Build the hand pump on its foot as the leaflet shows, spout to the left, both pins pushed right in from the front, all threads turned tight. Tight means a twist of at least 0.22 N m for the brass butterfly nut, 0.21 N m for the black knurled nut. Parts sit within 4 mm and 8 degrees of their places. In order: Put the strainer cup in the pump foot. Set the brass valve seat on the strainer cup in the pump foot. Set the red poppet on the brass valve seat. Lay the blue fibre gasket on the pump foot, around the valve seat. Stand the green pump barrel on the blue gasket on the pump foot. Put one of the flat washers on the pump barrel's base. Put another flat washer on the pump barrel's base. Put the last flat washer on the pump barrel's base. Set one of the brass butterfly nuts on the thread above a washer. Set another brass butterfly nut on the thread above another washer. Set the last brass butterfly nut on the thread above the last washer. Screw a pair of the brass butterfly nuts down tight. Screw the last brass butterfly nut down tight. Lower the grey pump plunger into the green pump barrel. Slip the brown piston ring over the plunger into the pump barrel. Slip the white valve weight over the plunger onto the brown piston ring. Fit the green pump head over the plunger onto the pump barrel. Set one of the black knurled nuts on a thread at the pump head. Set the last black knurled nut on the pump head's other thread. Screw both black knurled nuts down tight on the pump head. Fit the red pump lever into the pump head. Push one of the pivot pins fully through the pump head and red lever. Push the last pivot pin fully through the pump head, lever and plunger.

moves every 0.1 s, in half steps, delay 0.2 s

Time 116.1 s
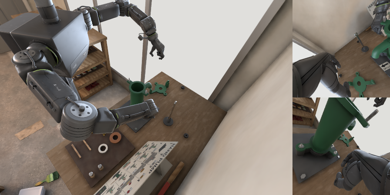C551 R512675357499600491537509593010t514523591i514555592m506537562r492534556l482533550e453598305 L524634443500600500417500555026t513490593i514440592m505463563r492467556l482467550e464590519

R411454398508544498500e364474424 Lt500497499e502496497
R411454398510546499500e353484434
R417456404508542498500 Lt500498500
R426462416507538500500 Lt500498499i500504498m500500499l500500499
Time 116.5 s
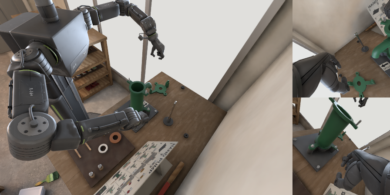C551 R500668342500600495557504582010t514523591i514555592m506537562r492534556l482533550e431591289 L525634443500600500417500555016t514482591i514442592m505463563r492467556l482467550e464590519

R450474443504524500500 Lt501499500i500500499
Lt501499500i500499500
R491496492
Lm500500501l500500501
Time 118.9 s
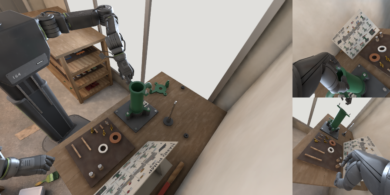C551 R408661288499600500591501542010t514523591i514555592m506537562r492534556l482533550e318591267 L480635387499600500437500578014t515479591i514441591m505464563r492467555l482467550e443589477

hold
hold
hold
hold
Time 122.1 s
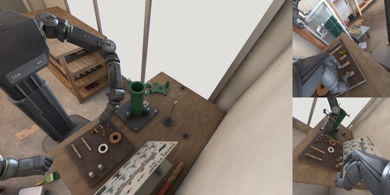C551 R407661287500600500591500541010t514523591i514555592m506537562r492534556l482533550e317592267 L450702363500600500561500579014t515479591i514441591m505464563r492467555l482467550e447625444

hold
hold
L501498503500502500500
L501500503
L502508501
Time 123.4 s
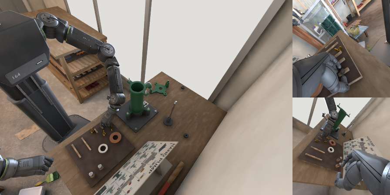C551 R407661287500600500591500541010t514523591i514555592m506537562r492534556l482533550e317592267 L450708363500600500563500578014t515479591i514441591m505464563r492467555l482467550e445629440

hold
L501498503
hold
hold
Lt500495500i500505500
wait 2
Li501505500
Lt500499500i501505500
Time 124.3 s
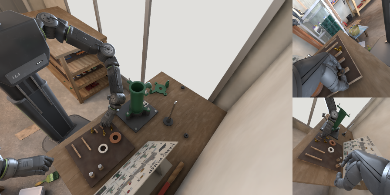C551 R407661287500600500591500541010t514523591i514555592m506537562r492534556l482533550e317592267 L450708363500600500563500578009t515476591i514445592m505464563r492467555l482467550e445629440

Lt500499500i501505500
Lt500498500i500505500
Lt500497500i500505500
Lt500500499i500502499
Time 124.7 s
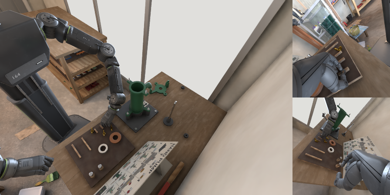C551 R407661287500600500591500541010t514523591i514555592m506537562r492534556l482533550e317592267 L450708363500600500563500578005t515474591i515450592m505464563r492467555l482467550e445629440

Lt500498498i501504497m500500498r500499498l500500498
Lt500497498m500500497r500500497
Lt500496498i501506497
Lm500500497r500500498l501500498
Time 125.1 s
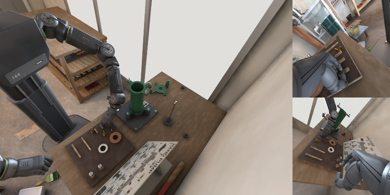C551 R407661287500600500591500541010t514523591i514555592m506537562r492534556l482533550e317592267 L450708363500600500563500578004t514474590i515450592m505464562r492466555l482467550e445629440

Lm500500497r500500498
Lr500500498l500500498
Lt501496499m500500497r500500498l500500498
Lr500500498
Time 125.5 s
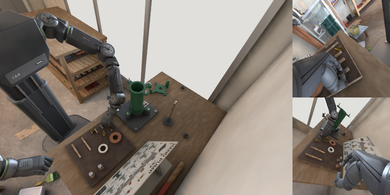C551 R407661287500600500591500541010t514523591i514555592m506537562r492534556l482533550e317592267 L450708363500600500563500578003t514473590i515451592m505464558r492466552l483467548e445629440

L501500503m500500498l500500498
L501496503m500499498r500499498
L499478506
L495460513
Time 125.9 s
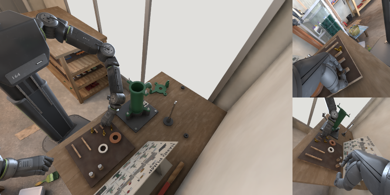C551 R407661287500600500591500541010t514523591i514555592m506537562r492534556l482533550e317592267 L450708363500600500563500578003t515473591i515451592m505464556r492466550l482467546e445629440

L479452541500496500500t500495498r499499499l500499499
L465458572500490500500t500497499i500502500
L473466591500476500500t499500501i499499502m500501508r500501507l500501506
L493472593500464500500t499498502i500502502e488462604
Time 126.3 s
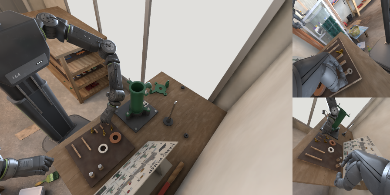C551 R407661286500600500591500541010t514523591i514555592m506537562r492534556l482533550e317592267 L449702366500600500562500579000t515469589i516456590m505463554r492465548l482466544e446626444

L516476581499456502500t499497501e487464587
L532480565499456502500t500496500
L530486540499468502500t500495500
Lt501498499i501503498l500500499
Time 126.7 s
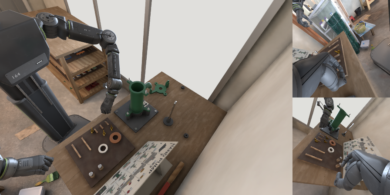C551 R407661287500600500591500541010t514523591i514555592m506537562r492534556l482533550e317592267 L448698381500600500545500590000t514467591i516457592m505464561r492466555l482468550e445620462

L503498506500494500500t501498499i501504498m500500498r500500498l501500498
Lt501498498
Lm500500497r500500497l501500498
L499498502m500500498
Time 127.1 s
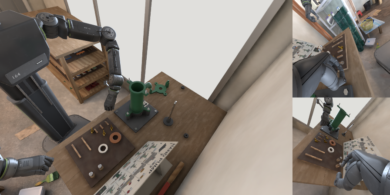C551 R407661287500600500591500541010t514523591i514555592m506537562r492534556l482533550e317592267 L451696384500600500535500594000t515466591i517457592m505464561r492466554l482468549e444617468

L496498500500504500500t500498499i500502498
L491500495500512500500t500502500i499497500m500500501r499500500
L484500488500522500500t499509501i498488500m500500503r500500502l500500501
L477500484500532500500t500513501i498485500m500499503l500500503
L473500480500538500500m500500502
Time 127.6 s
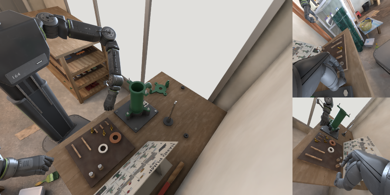C551 R407661287500600500591500541010t514523591i514555592m506537562r492534556l482533550e317592267 L451696384500600500537500593000t514467590i516457591m505464559r492467552l483468547e444617467

L471500479500540500500m500500501r500500502l500500501
L474502478500542500500t500502499m500500501
L477504475500542500500
L481508473500542500500
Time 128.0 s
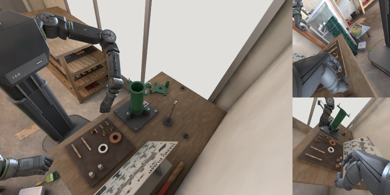C551 R407661287500600500591500541010t514523591i514555592m506537562r492534556l482533550e317592267 L446697380500600500557500582014t514479591i514442592m505464562r492467555l482468550e445619463

L487514470500542500500
L494518466500542500500
L506526462500542500500e506520418
L512530459500540500500e501522410
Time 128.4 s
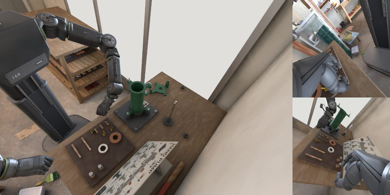C551 R407661287500600500591500541010t514523591i514555592m506537562r492534556l482533550e317592267 L444699375500600500575500566014t514479590i514442592m505463562r492467556l482468550e446622454

L516530461498536499500e498520411
L513526466498530499500
L508516479498520499500
hold
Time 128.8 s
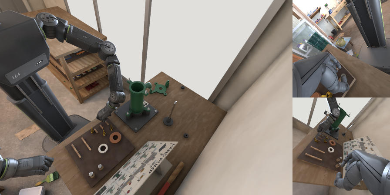C551 R407661287500600500591500541010t514523591i514555592m506537562r492534556l482533550e317592267 L446704369500600500588500547014t514479590i514442592m505463562r492467556l482468550e446626441

hold
hold
hold
L501508503501504498500
L501518503501508498500
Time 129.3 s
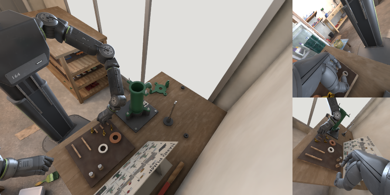C551 R407661287500600500591500541010t514523591i514555592m506537562r492534556l482533550e317591267 L446705366500600500591500541014t514479590i514442592m505463562r492467556l482468550e446627435

L499524502
L499522502
L499514502
L499508502500500500500
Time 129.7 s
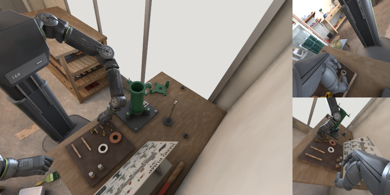C551 R407661287500600500591500541010t514523591i514555592m506537562r492534556l482533550e317591267 L447708366500600500592500539014t514479590i514442592m505463562r492467556l482468550e445629433

hold
hold
hold
Lt500497500i500503500
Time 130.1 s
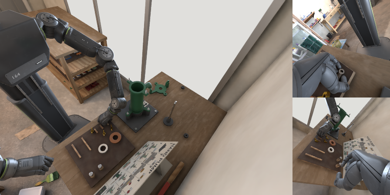C551 R407661287500600500591500541010t514523591i514555592m506537562r492534556l482533550e317591267 L447710366500600500592500538014t514479590i514442592m505463562r492467556l482468550e444630432

Lt500495500i500505500
hold
Li500504500
Lt500498500i500502500
hold
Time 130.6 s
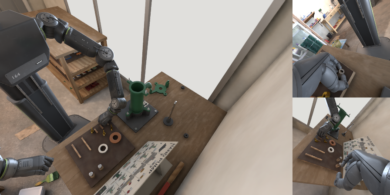C551 R407661287500600500591500541010t514523591i514555592m506537562r492534556l482533550e317591267 L447710366500600500592500538008t514476590i515446592m505463562r492467556l482468550e444630432

Lt500501499i500502499
Lt501499499i501504499m500500497r500500498l500499498
hold
Lr500500497
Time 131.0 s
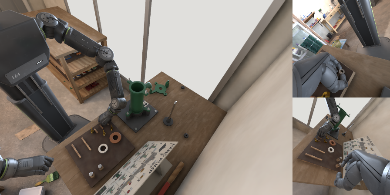C551 R407661287500600500591500541010t514523591i514555592m506537562r492534556l482533550e317591267 L447710366500600500592500538006t514474590i515448591m505463562r492467556l482468550e444630432

Lt500498499i500503499m500500497l500500498
Lt500497499r500500498
Li500503499m500500497r500500498l500500498
Lt500498500l500499499
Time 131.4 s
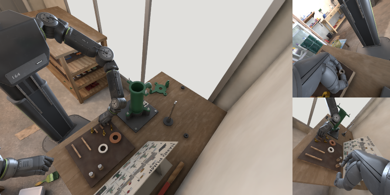C551 R407661287500600500591500541010t514523591i514555592m506537562r492534556l482533550e317591267 L447710366500600500592500538005t515474590i515450591m505463558r492467553l482467547e444630432

Lt500499500i500502500r500499499
L497498505i500501500m500500501l500500501
L497498510t500499500m500500502r500499501
L494498515m500500503l501501502
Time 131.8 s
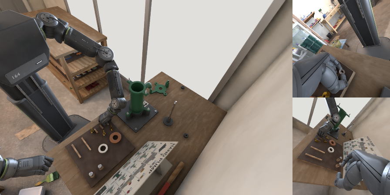C551 R407661287500600500591500541010t514523591i514555592m506537562r492534556l482533550e317591267 L447710366500600500592500538005t515474590i515450592m505463556r492466551l482466546e444630432

L493498517t499500500r500500502
L494498515m500500502
Lm500500502l500500501
L497500505r499500501
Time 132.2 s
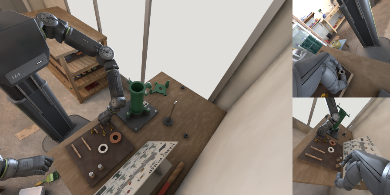C551 R407661287500600500591500541010t514523591i514555592m506537562r492534556l482533550e317591267 L446710368500600500592500538006t514475591i515450592m505463559r492466552l482467548e444630434

hold
Lt501500500r500500501l500500501
hold
Li500501500
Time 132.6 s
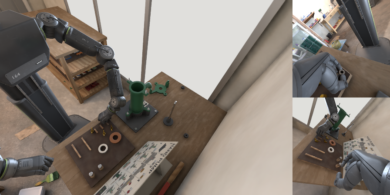C551 R407661287500600500591500541010t514523591i514555592m506537562r492534556l482533550e317591267 L446710369500600500592500538006t514475591i515450592m505464560r491466553l482467548e444630435

Lt499500500i500501500
Li500499500l500500499
Lt499501500i500498500
Lt500502500i500497500
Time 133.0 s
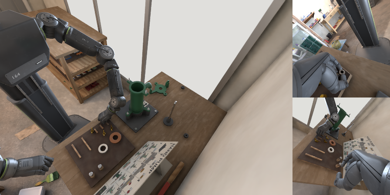C551 R407661287500600500591500541010t514523591i514555592m506537562r492534556l482533550e317591267 L446710369500600500592500538006t514475591i515450592m505463560r492466554l482467549e444630435

Lt500503500i500497500
Lt500506500i499493500
Lt500503500m500500501l500500501
Li499496500r500500501
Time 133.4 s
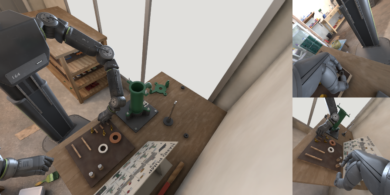C551 R407661287500600500591500541010t514523591i514555592m506537562r492534556l482533550e317591267 L446710369500600500592500538009t514477591i515447592m505463561r492466554l482467548e444630435

Li499498500m500500501
Lm500500501l500500501
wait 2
L503498499500496500500
L505498496499492502500
L505502496
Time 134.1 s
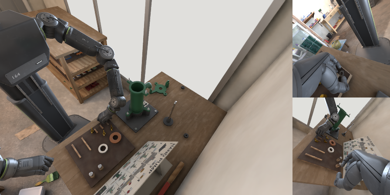C551 R407661287500600500591500541010t514523591i514555592m506537562r492534556l482533550e317591267 L446710369500600500592500538015t514480591i514441592m505463562r492466555l482467550e444630435

L501504498
hold
L499504502
Lt500499500
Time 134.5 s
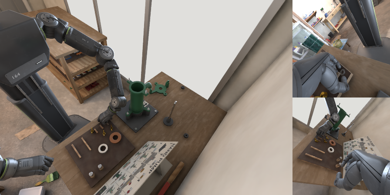C551 R407661287500600500591500541010t514523591i514555592m506537562r492534556l482533550e317591267 L446710368499600500591501541015t514480591i514441591m505463562r492466555l482467550e444630434

hold
Lt501499500i500500501
hold
Lt501495500i501505501
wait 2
Li500505500
Li500505500
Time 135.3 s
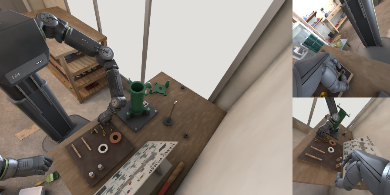C551 R407661287500600500591500541010t514523591i514555592m506537562r492534556l482533550e317591267 L446710368499600500591501541012t514478590i515443591m505463562r492466555l482467550e444630434

Lt500498500
Lt500498500i501504500
Lt500497501i501504501
Li500504501
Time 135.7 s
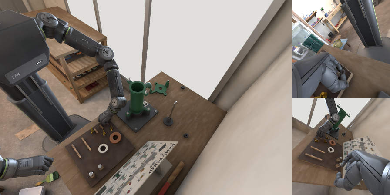C551 R407661287500600500591500541010t514523591i514555592m506537562r492534556l482533550e317591267 L446710368499600500591501542006t515475590i515449591m505463562r492466555l482467550e444630434

Lt500501500i499500500
Lt500498498i500502498m500500499l501500499
Lt501497498i501503498m500500497r500500497l501500498
Lt501496499
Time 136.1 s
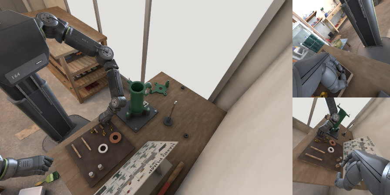C551 R407661287500600500591500541010t514523591i514555592m506537562r492534556l482533550e317591267 L446710368499600500591501542004t514474591i515451592m505463562r492466555l482467550e444630434

Lm500500497l500500498
Lt500496499i500504499m500500497r500500498l500500498
L500502504
Lm500500497r500500498l500500498
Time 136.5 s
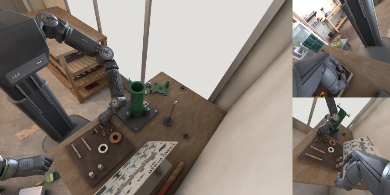C551 R407661287500600500591500541010t514523591i514555592m506537562r492534556l482533550e317591267 L446710368499600500591501542004t515474590i516451591m505463560r492466553l482467548e444630434

hold
Lm500500498r499500498l500499498
L499500502
L499496502
L497480505500496500500m500499499r500499499l500499499
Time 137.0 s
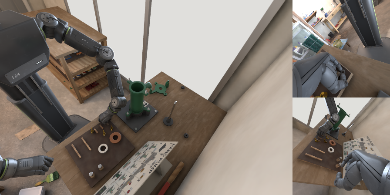C551 R407661287500600500591500541010t514523591i514555592m506537562r492534556l482533550e317591267 L446710368499600500591501541004t515474590i515451591m505463555r492466550l482466545e444630434

L499464509500492500500
L497460517500480500500
L498468524500468500500e511476557
L498478527500458500500
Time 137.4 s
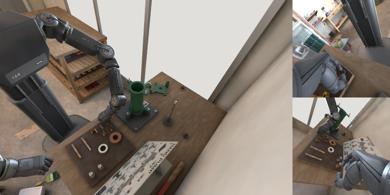C551 R407661286500600500591500541010t514523591i514555592m506537562r492534556l482533550e317592267 L446708368499600500590500543004t514474590i515451591m505463554r491465549l482465544e445629436

L501484531499454502500
L501488531499452502500
L499490530499452502500
L499490530500452500500
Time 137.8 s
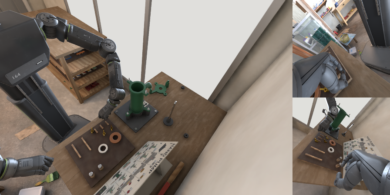C551 R407661287500600500591500541010t514523591i514555592m506537562r492534556l482533550e317592267 L446703373499600500577500564004t514474590i515451591m505462554r492465548l482465544e446625446

L499492530500454500500
L501492531500454500500e493478552
L501492531500454500500
L503490532500452500500
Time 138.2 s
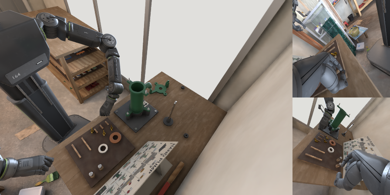C551 R407661287500600500591500541010t514523591i514555592m506537562r492534556l482533550e317592267 L446702377499600500559500580004t514474590i515451591m505462554r492465548l482465544e445623457

L504488533500452500500
L506488534500454500500
L510486536500454500500
L513486538500454500500
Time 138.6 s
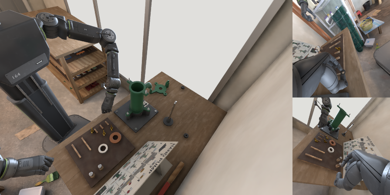C551 R407661287500600500591500541010t514523591i514555592m506537562r492534556l482533550e317592267 L447700382500600500535500594004t514474590i515451591m505462554r492465548l482465544e444619465

L517484542500452500500
L528482551500452500500
L540478558500452500500
L552474567500454500500
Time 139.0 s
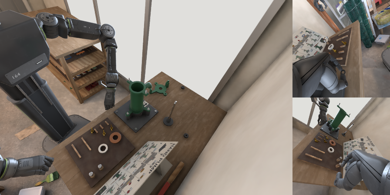C551 R407661287500600500591500541010t514523591i514555592m506537562r492534556l482533550e317592267 L450698389500600500506500600004t514474590i515451591m505462554r492465548l482465544e441616473

L560472572500454500500
L564472576500452500500
L567472576500452500500
L567472571500452500500
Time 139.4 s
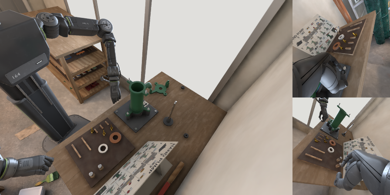C551 R407661287500600500591500541010t514523591i514555592m506537562r492534556l482533550e317592267 L458694398499600500482500598004t514474590i515451591m505462554r492465548l482465544e436612482

L565474563500454500500
L566476545501452498500
L565478528501452498500
L565482507501452498500
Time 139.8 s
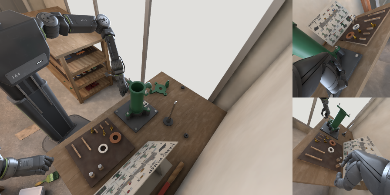C551 R407661287500600500591500541010t514523591i514555592m506537562r492534556l482533550e317592267 L469690410499600499455500590004t514474590i515451591m505462554r492465548l482465544e432609489

L564486493501454498500e517512478
L563488483501454498500e526514467
L560492479501454498500
L549510480500462500500
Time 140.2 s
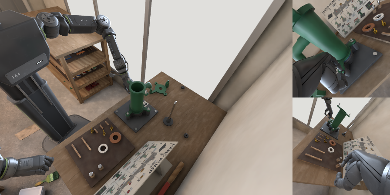C551 R407661287500600500591500541010t514523591i514555592m506537562r492534556l482533550e317592267 L480687413499600500433500574004t514474590i515451591m505462554r492465548l482465544e432609489

L535528483498472499500
L519528490501484498500
L508518498501492498500
L502504501
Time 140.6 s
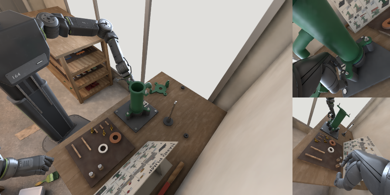C551 R407661287500600500591500541010t514523591i514555592m506537562r492534556l482533550e317592267 L490689409499600499417500556004t514474590i515451591m505462554r492465548l482465544e436613483

hold
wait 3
L498500499
hold
hold
